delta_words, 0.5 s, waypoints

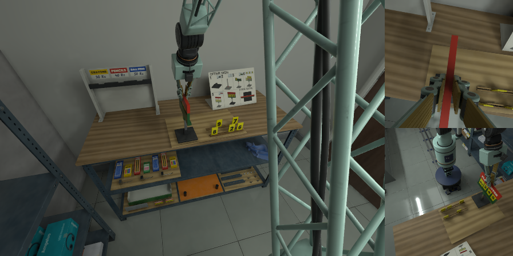R -48 405 783, -11 91 39, 96 0 27, 15. Base. Camera 710, 0 63 78, 100 0 0

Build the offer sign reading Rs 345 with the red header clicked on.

R down 1 tipaway 0 open 25 B500500500
